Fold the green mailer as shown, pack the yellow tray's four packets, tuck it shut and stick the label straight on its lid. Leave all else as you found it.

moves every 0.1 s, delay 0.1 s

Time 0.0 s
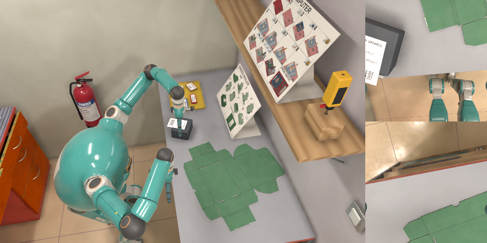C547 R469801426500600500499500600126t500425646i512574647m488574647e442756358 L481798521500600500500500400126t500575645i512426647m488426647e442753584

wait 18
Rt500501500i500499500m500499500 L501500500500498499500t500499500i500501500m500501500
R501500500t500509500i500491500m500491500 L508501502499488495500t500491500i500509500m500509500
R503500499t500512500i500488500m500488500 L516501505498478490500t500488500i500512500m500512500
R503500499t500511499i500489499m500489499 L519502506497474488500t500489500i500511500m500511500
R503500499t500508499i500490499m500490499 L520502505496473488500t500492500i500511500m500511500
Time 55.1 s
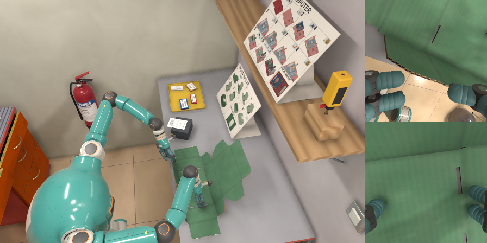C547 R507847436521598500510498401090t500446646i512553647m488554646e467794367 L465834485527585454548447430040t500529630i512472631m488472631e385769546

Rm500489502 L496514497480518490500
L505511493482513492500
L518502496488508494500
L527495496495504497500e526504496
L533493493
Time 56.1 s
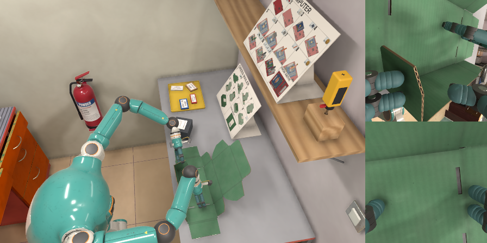C547 R507847436521598499510497401090t500446645i512553647m488554647e467794367 L483835478519563425515423439041t500529630i512471631m488472631e404776542

Rm500488502 L508511470507505502500i500501500
L495512468506504501500
L486514470504504501500i500499500
Rt500502501 L488510480e503495497
L495504493501501500500e502496498
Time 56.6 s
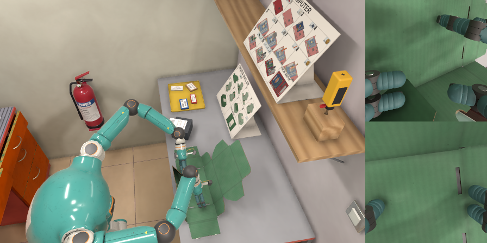C547 R507847436521598499510497401091t500446645i512553647m488553647e467794368 L485841462511571431511430430040t500529630i512473631m488472631e416776536

L500501499
L501501501
Rm500488501 L509495516497497500500
L518487537494494499500
L504484544492493498500
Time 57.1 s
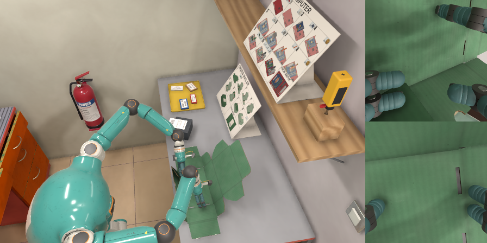C547 R507847436521598500510497401091t500445646i512553647m488553647e467794367 L485841463511571430511429430040t500529630i512472631m488472631e415776536

L480486541492493498500
L482482537495496499500
L502477534
L516491537502504501500e512498495
L521512544505507502500
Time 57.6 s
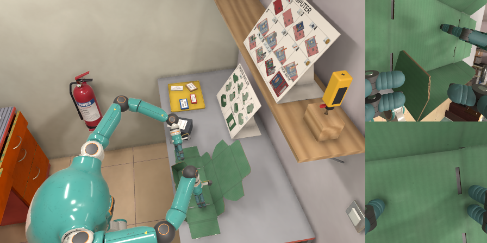C547 R507847436521598500510498401091t500445646i512553647m488553646e467794367 L483830484520563425515422439040t500529630i512472631m488472631e401775543

L529522541505506502500
L538521530
L540517520503503497500
Rt500503500 L536515513505507489500
L530513507507511482500
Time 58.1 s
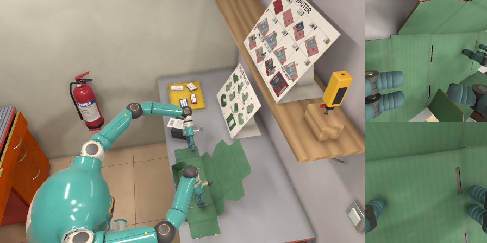C547 R507847436521598500510498401091t500446646i512553647m488553646e467794367 L500838503513568427509426433040t500529630i512472631m488472631e420783534

L525511503507514478500
L523510501508515476500
L522510500508516475500
Rm500487502 L518509500506513480500
L510505500503506490500
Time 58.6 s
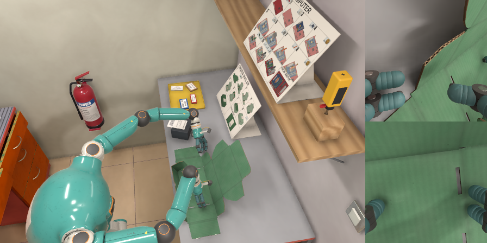C547 R507847436521598500510497401090t500446645i512553647m488553646e467794367 L513843504523569431462441429040t500529630i512472631m488472631e429791527

hold
hold
hold
L504499481
L505497464e495488504
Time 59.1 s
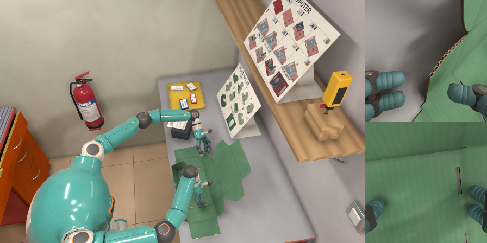C547 R507847436521598500510497401090t500446645i512553647m488553647e467794367 L516844504526568431453447430040t500529630i512472631m488472631e430792526

L494490470498498500500e486482513
L481485484497497500500e473481522
L474486488497498500500
L474491483499499500500
L479495478502500500500m500501499
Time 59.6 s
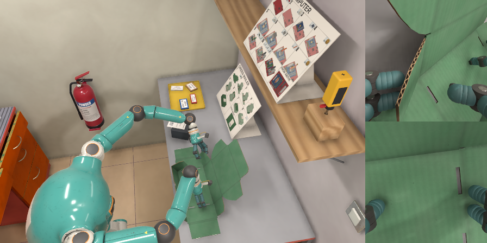C547 R507847436521598499510497401090t500446645i512553647m488554647e467794368 L511839492528566431455445430041t500529630i512472631m488471631e420784534

Rm500486501 L483499474506502501500
L492502470508503501500m500502499
L502504468509501501500m500501500
L511509469509497501500i500502500
L517512474507493501500
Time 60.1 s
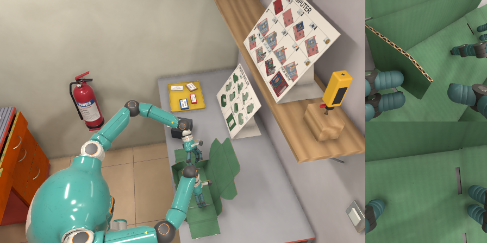C547 R507847436521598500511497401090t500446645i512553647m488553646e467794367 L502838476527574438454453424041t500529630i512471631m488472630e417777535

L521514478504487501500e520490482
L522514482502482501500i500501500e519488482
L515509490501488500500
Rt500504501 L506504497500496500500m500499500
hold
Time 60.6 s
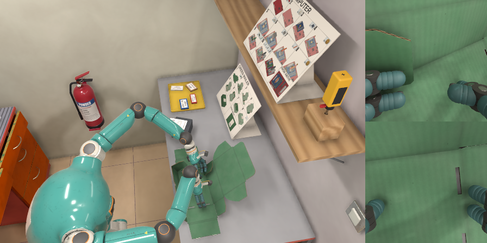C547 R507847436521598500511497401091t500445645i512553647m488553646e467794367 L511844465537579451472459413040t500529630i512473630m488473630e426773527

L499500503500502500500
L488493511500511500500
L478487522498520500500i500499500
L478485535492516499500
L483486542487508499500
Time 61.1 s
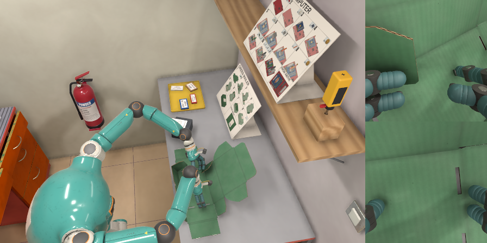C547 R507847436521598500511498401091t500445646i512553647m488553646e467794367 L505841470530578445460458419040t500529630i512473630m488472630e422775531

L486480539489502500500
L488475530494499501500
L493483518496494509500
Rt500504500 L500497510495489517500
L504505506494487521500e513497492
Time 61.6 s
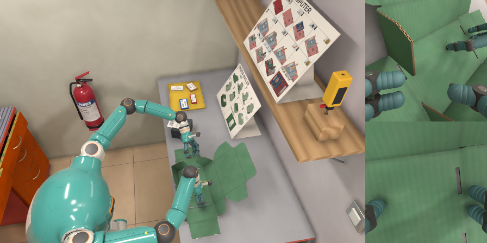C547 R507847436521598500511498401090t500446646i512553647m488553646e467794367 L498830488526569433460444427040t500529630i512472630m488472630e410777539

Rm500486502 L504507506494486522500
L505506505494486522500
R500512500 L502507507495486521500
L487509512501490515500
L473511515507496508500
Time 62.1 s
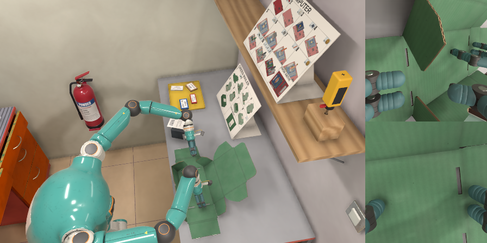C547 R507847436521598500511497401090t500446645i512553647m488554646e467794367 L499833491514571431506430429040t500529630i512472630m488472630e417777535

L480508511506499503500
L494503504
hold
hold
Rt500504501m500485502 L499506511509500502500
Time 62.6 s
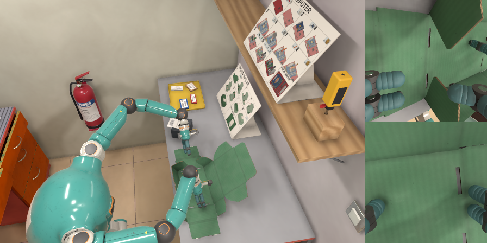C547 R507847436521598499511497401090t500446645i512553647m488553647e467794368 L491835495512576437514436425040t500529630i512472630m488472630e411775538

L497512523518500504500
Rm500485501 L496514530520500505500
L495516533521500505500e503491496
L495517534521500505500e504490495
L495515532519500504500e505493496
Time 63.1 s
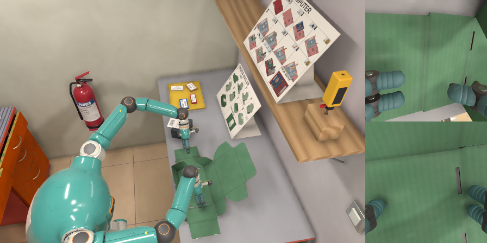C547 R507847436521598500511497401090t500446646i512553647m488553647e467794367 L489841506508590458516457411040t500529630i512472630m488472630e412771537

L498510520512500503500e502498498
L500505507505500501500
Rt500505500 Li500497500
Li500496500
L500502503
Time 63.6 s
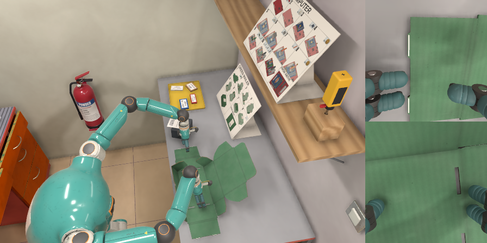C547 R507847436521598500511497401090t500445646i512553647m488552647e467794367 L488846517504598480517480403039t500529630i512475630m488472630e414770535

L500508503i500495500
Rt500505501 L500514503498499500500
L501517503
Rm500487502 L501517503i500497500
L501511503
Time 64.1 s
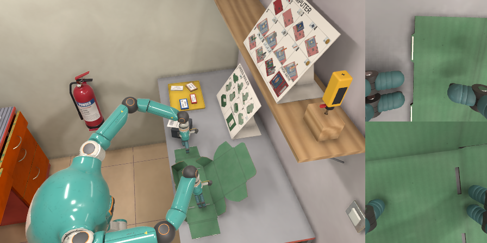C547 R507847436521598500511497401090t500446646i512553647m488553646e467794367 L488850517504598481518480404041t500529630i512471630m488472630e414771536

L501505502i500498501
Rt500505500 Li500499501
hold
L501503500
Rm500486501 L501505500i500499501
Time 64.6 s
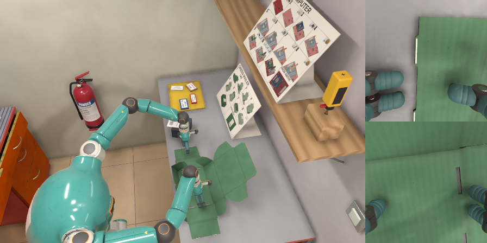C547 R507847436521598500511497401090t500447645i512553647m488553647e467794368 L488852518504598480518480404041t500530630i512471631m488472630e414772536

L501507500i500500501
Rt500504501 Lm500500501
Rm500486501 L501506499498500501500
hold
Lm500499502
hold
Rt500504500 L501505498i500498502m500498502
L501503497
L502503493
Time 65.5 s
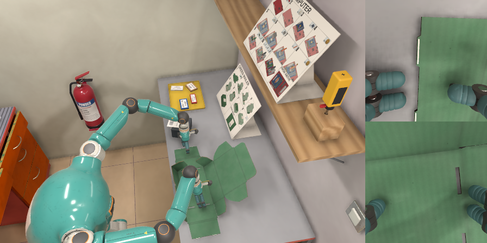C547 R507847436521598500511497401090t500446646i512553647m488553646e467794367 L488852518504598480518480404040t500529630i512472630m488473630e415772536

L503503490i500499502m500498502
L503504489
L503504489
hold
Rt500503501 L501504496498500500500
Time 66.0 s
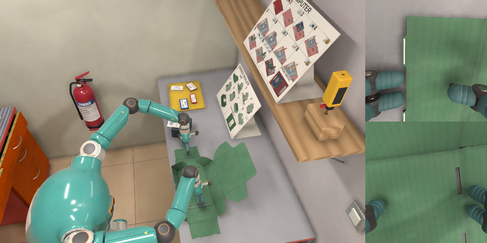C547 R507847436521598500511497401090t500446645i512553647m488553646e467794367 L488852515504598480518480404041t500529630i512471631m488471631e416772535

L501502498493500499500i500501501
L500500499487500498500m500501500
L500499500485500497500i500501500
L500498500485500497500i500501500
L501496500486500498500
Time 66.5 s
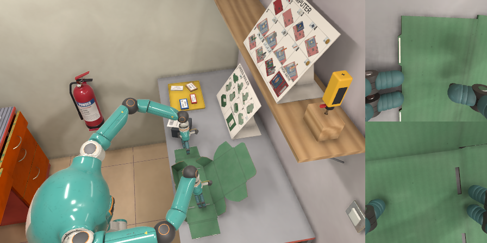C547 R507847436521598500511498401090t500446646i512553647m488553646e467794367 L488850514506594467518466408042t500529630i512471632m488471631e413774537

Rm500486502 L501494499487500498500i500502499m500502499
L501491499489500497500
L502488498490500498500m500503499
Rm500486502 L502485495491500498500i500503499m500503499
L503483491492501498500i500503499
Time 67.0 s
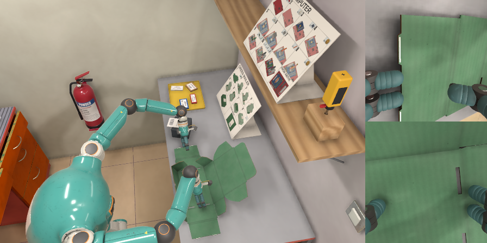C547 R507847436521598500511497401090t500446646i512553647m488553647e467794367 L488846515510585448516447417042t500529630i512471631m488470631e411777539

Rt500502500 L504483487493501499500m500504499
L505483483494500499500i500504499e501495499
L506484479494500499500e501493498
L506489479494500499500
Rt500501500m500486501 L503502494m500502502
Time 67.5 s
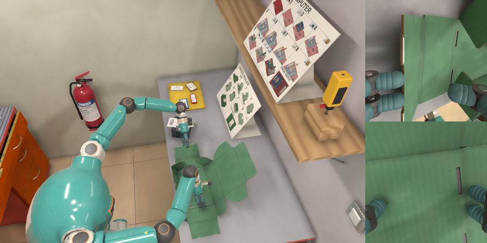C547 R507847436521598500511497401089t500447646i512553647m488554647e467794367 L489837511511579440515438423040t500529630i512472629m488472629e410775539

Rm500486501 L499513511i500500502m500500503
Rm500486501 L498520518503500501500i500498502m500498503
L498521517507500502500i500498502
L499517514508500502500i500498501m500498502
L499514512508500502500m500498500
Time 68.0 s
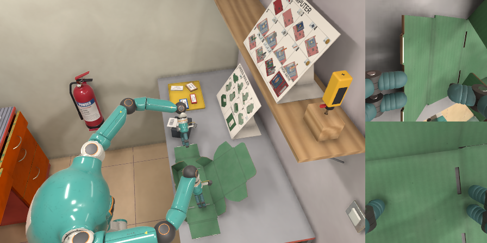C547 R507847436521598499511497401090t500446645i512553647m488552647e467794367 L488841514511580441515440422039t500529630i512474630m488474631e410777539

Rm500487501 L500515503509500502500
L500518495509500502500i500499500
Rt500503501 L501513495
L502504498501500500500
Rm500488501 L501501500
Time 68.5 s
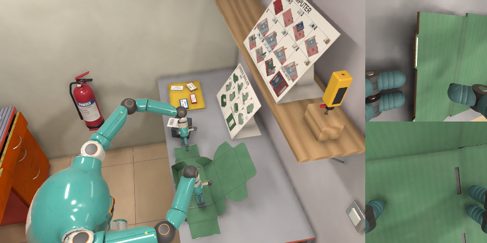C547 R507847436521598499511497401090t500446645i512553647m488552646e467794367 L488848515509588453517452414040t500529630i512473631m488472631e411777539

hold
hold
hold
L503502489
L505500478
L502486478496500499500
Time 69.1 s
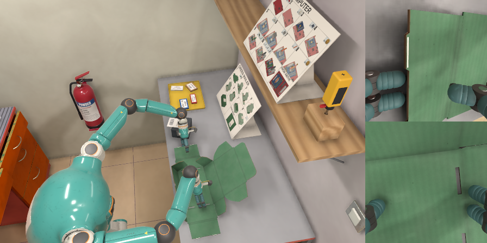C547 R507847436521598500511498401090t500446646i512553647m488553646e467794367 L488849512509588453517452414040t500529630i512472631m488472631e411777539

L497471482491500498500
Rm500488502 L498463482491500499500e491488502
L503461478493500499500e497487499
L507463473496500499500e500488497
L508467468497500500500e505490495
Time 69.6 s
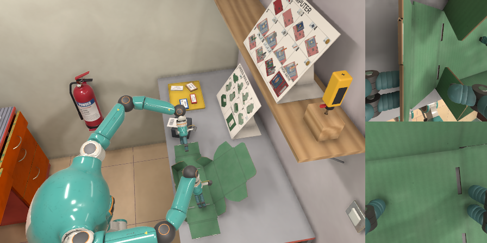C547 R507847436521598500511498401090t500446646i512553647m488553646e467794367 L488831500511581443515442420041t500529630i512472631m488471631e408772539

L510475463497500500500m500501499e509491493
L511483459497500500500
Rt500501501 L511491456496500499500i500501499
Rt500501500 L510497459496500499500m500501500
L505500484
